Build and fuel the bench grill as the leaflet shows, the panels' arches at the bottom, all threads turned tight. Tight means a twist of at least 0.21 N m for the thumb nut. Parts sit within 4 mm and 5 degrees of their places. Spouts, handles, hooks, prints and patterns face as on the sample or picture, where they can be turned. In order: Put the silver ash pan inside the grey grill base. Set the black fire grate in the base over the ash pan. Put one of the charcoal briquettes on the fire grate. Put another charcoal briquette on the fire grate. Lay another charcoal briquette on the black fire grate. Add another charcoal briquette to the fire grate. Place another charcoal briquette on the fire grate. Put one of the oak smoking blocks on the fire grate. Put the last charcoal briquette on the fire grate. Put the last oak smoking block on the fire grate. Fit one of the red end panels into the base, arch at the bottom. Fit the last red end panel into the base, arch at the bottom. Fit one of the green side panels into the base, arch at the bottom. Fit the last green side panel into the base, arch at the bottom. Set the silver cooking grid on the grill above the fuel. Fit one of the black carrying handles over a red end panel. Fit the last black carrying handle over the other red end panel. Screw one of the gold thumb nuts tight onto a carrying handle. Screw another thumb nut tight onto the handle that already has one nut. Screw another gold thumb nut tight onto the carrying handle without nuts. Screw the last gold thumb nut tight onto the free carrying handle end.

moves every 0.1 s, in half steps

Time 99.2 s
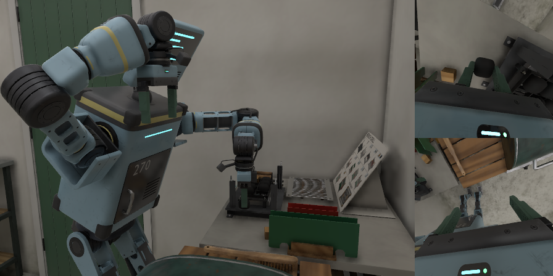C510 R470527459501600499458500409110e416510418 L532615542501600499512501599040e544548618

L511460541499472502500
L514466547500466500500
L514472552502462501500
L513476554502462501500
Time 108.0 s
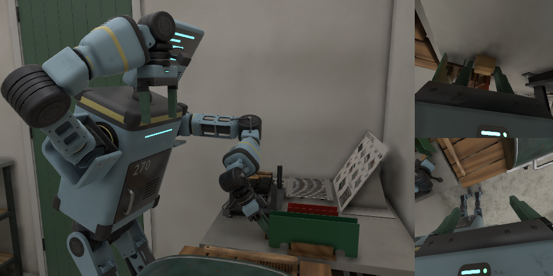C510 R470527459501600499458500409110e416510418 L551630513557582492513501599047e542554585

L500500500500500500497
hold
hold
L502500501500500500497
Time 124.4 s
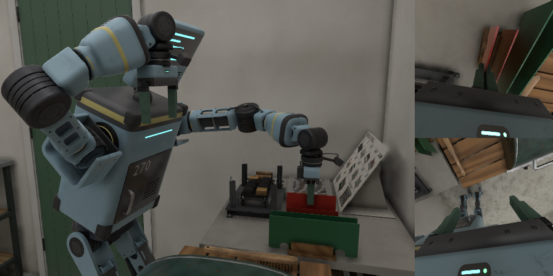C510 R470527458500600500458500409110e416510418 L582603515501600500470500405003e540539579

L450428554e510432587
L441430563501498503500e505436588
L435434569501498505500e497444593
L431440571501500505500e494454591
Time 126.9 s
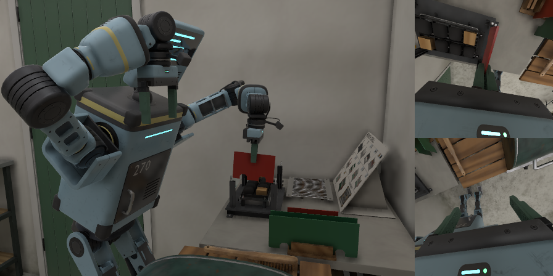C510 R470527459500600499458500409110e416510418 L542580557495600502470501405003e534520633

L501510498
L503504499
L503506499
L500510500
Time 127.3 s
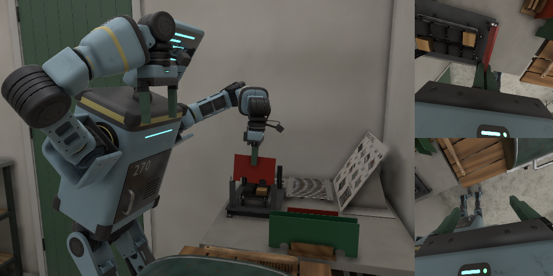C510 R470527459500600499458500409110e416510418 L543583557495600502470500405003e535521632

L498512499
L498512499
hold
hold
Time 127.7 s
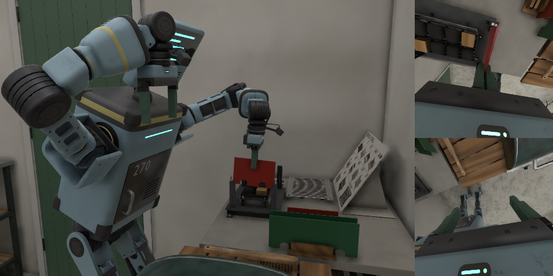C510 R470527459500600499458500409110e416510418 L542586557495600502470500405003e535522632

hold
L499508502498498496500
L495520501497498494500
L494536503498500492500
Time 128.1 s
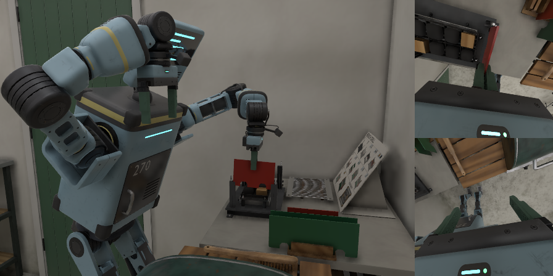C510 R470527459500600499458500409110e416510418 L542588557497600501471500404003e535523633

L495548501498500492500e503512502
L496560500e506514497
L498566499
L500560500
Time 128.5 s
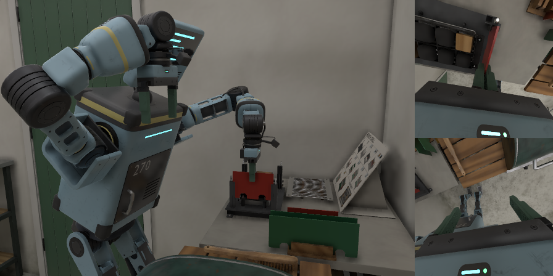C510 R470527459501600499458500409110e416509418 L541601557501600500471500404003e537526632

L500550500500500500500
L500530500
L498518499
L500508500
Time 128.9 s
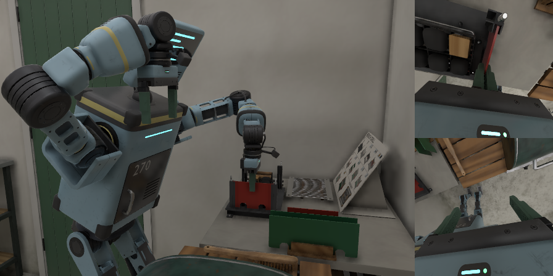C510 R470527459500600499458500409110e416510418 L541609557501600500471500404003e538530631

hold
L500500500
hold
L500502500500500500515
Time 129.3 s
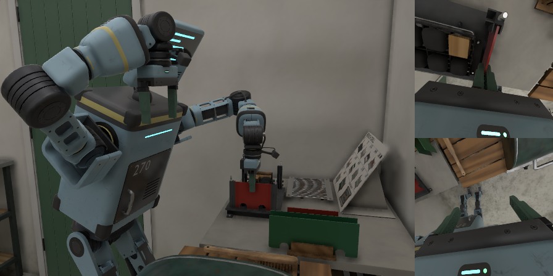C510 R470527459500600499458500409110e416510418 L541609557501600500471500404003e538530631

hold
hold
hold
L500498500
L500488500
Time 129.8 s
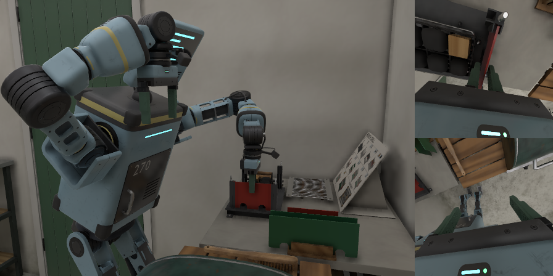C510 R470527459500600499458500409110e416510418 L541609557501600500471500404018e538531631

L500476500
L500460500
L501450498
L510448487e494474494
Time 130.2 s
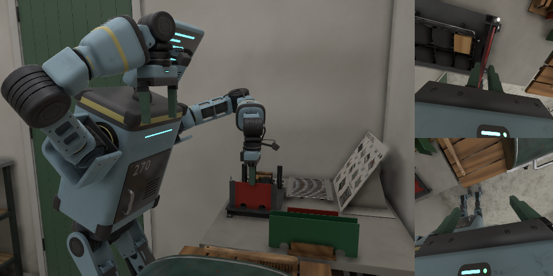C510 R470527459500600499458500409110e416510418 L541602557501600500471500404018e537528632

L521452471500500500504e501474475
L538464446e510482446
L555476423e517490422
L564492412e519498407
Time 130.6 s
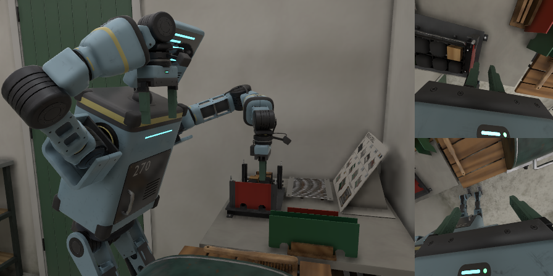C510 R470527459500600499458500409110e416510418 L551593544501600500471500404022e539524622

L569496408e516504403
Re503502499 L566506409e512516399
L568508410500502500500e507524396
L568506410e498524395
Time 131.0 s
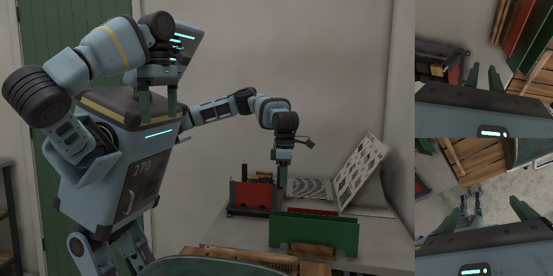C510 R470527459501600499458500409110e416510418 L564593527500600500470500405022e541526600

L565514415
L558514423
L552514433
L545514443
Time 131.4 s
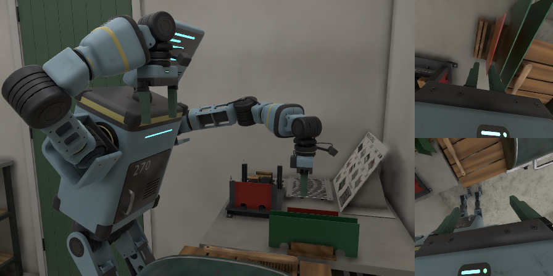C510 R470527459500600499458500409110e416510417 L577596509500600500470500405022e539534578

L535516455
L523516472
L512510486
L504504498
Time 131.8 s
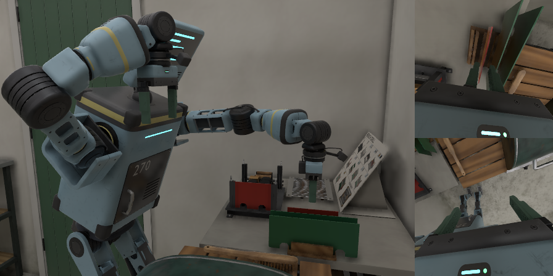C510 R470527459500600499458500409110e416510417 L581598503500600500470500405022e534541565

hold
hold
hold
L501512498
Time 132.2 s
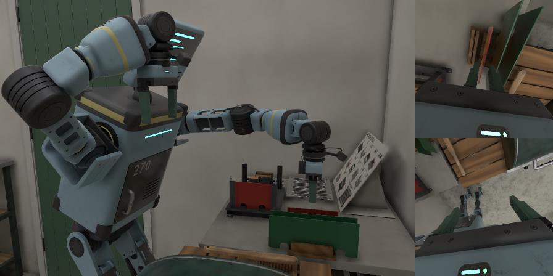C510 R470527459501600499458500409110e416510417 L581599503501600500470500405022e534541565

L501524498
L500540500
L500548500
L500552500
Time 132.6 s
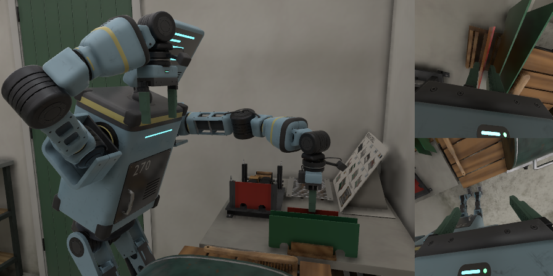C510 R470527459500600499458500409110e416510417 L581606503501600500470500405022e534545565

L500544500
L500534500
L500522500
L500510500
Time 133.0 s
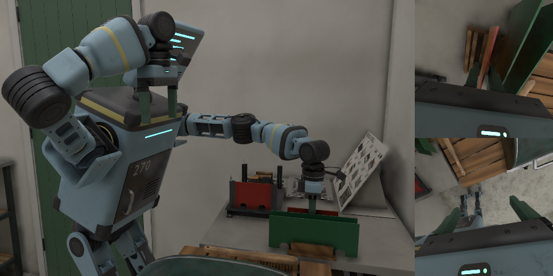C510 R470527459500600499458500409110e416510417 L581614503501600500470500405022e534549564

hold
L500500500
L500500500500498500478
hold
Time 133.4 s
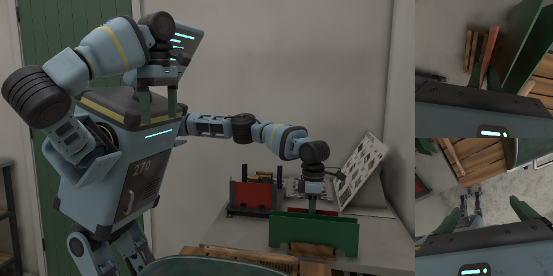C510 R470527459501600499458500409110e416510417 L581614503501600500470500404008e534550564

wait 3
L500500500
hold
hold
L500490500
L500478500e498482499
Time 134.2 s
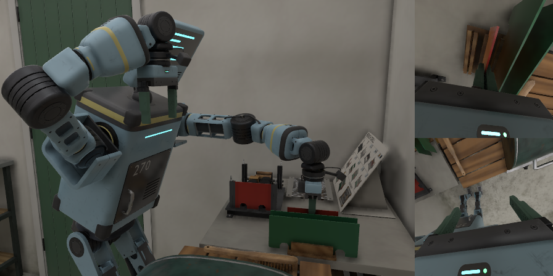C510 R470527459500600499458500409110e416510417 L581614503501600500470500404003e534549564

L500462500e500472500
L500450500e501470505
L498434508e507462516
L497416517e510448527
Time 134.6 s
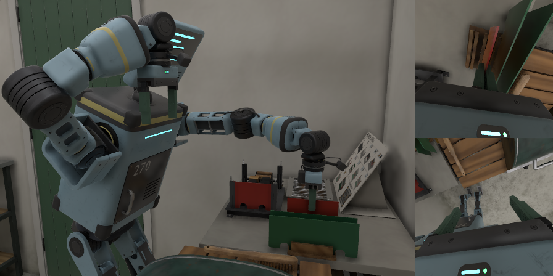C510 R470528458500600500458500409110e416510417 L581604504501600500470500404003e535543566

L495406532499500502500e513438546
L491412548e517440563
L492418567e520442585
L487430578e517446595
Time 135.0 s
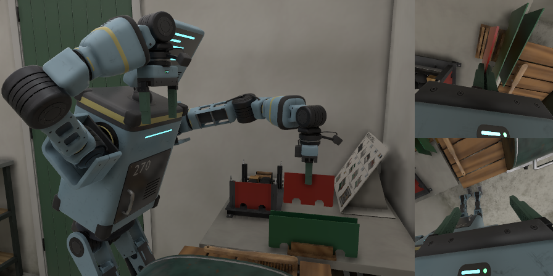C510 R470527459500600500458500409110e416510417 L580587511500600500470500405003e538530579

L485440591e513450602
L485450595501500503500e506460602
L484460599e504474606
L483470601501500503500e496482604
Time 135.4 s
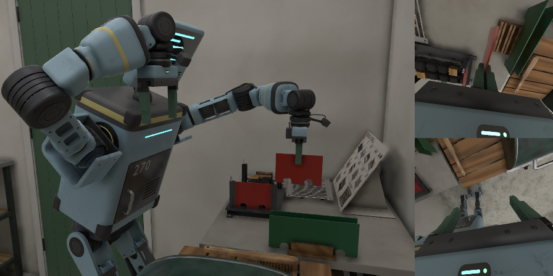C510 R470527459500600500458500409110e416510417 L576575533499600500470500405003e540522601

L484472604e490480602
L484480608501500503500
L483484606
L483490606503500502500
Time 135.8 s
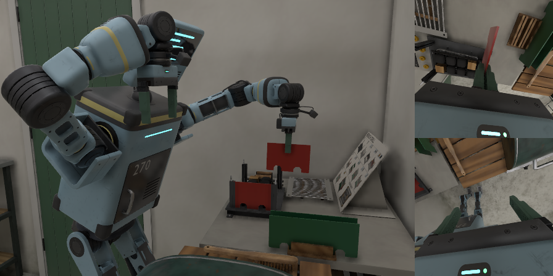C510 R470527459501600500458500409110e416510417 L573571553498600500470499405003e537520624

L483490606
L483492606501500503500e465510593
L484494608e464514587
L482494607501500503500e461522584
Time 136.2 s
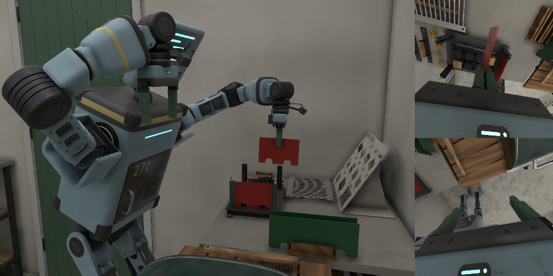C510 R470528459500600500458500409110e416510417 L570569576497600501470500405003e530523644

L483492606e460528578
L482500607e453532577
L483500606501500503500
L483502606
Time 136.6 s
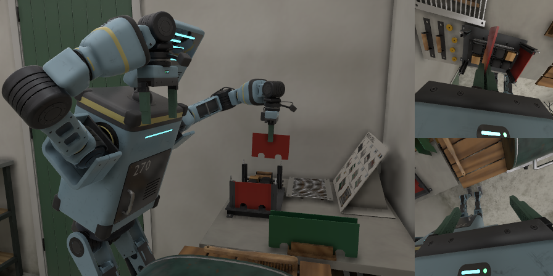C510 R470527459500600500458500409110e416510417 L566569599497600501470500405003e520529660

L484510597
L485516586502498501500
L490520561
L495522536502500501500
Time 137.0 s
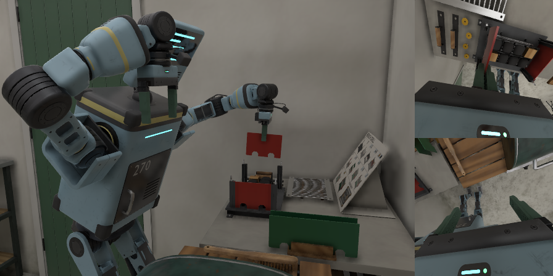C510 R470527459501600499458500409110e416510417 L563572620495600501471500404003e511538671

L498514515
L500506504
hold
hold
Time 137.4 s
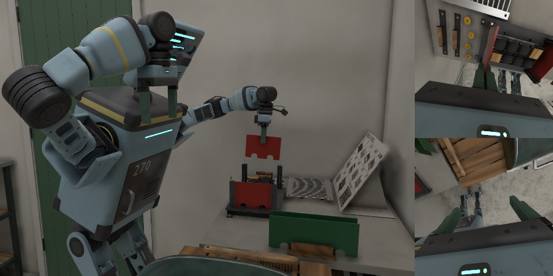C510 R470527459500600499458500409110e416510417 L562575622495600502471501404003e510540672

hold
L499504497
L499512497
L498522499
L500528500
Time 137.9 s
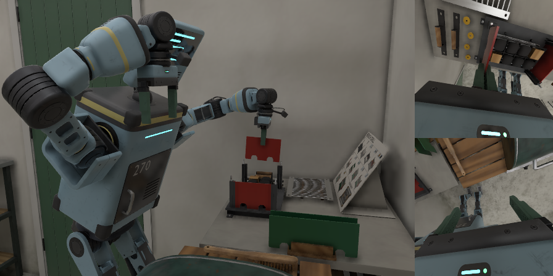C510 R470527459500600499458500409110e416510417 L562578622495600502471501404003e510541672

L500526500
L500518500
L500510500
L501506498
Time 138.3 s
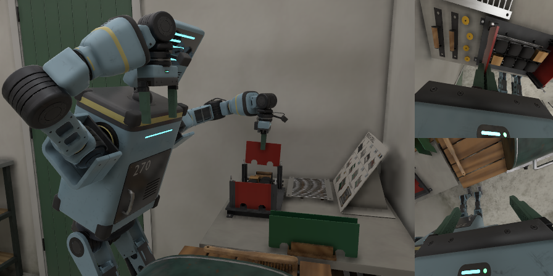C510 R470527459500600499458500409110e416510417 L562582622495600502471500404003e510542673

L501506498
L501510498
L500512500
L500512500
